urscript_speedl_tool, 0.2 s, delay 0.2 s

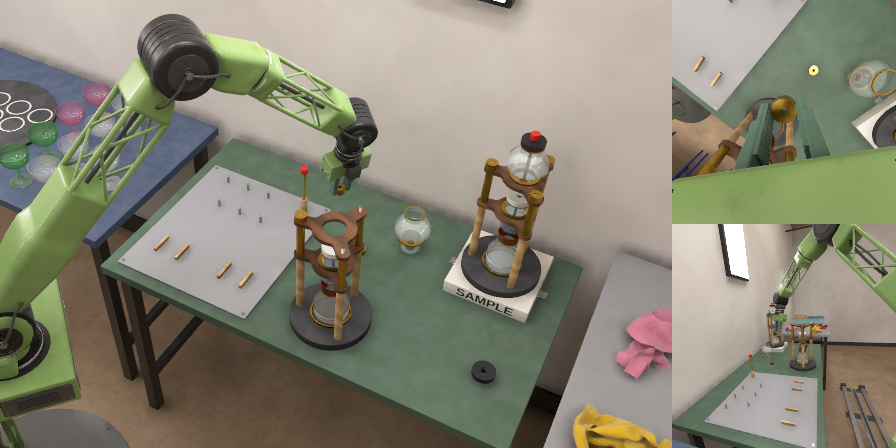R 54 1288 1458, -10 98 17, 85 0 52, 29. Base. Camera 1556, 2 69 72, 100 -4 0

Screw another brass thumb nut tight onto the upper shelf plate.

speedl(in_tool([-0.102, -0.049, -0.217, 0.09, 0.00, -0.49]), a=5)
rq_move(205)
set_base([0.000, 0.000, 0.00])
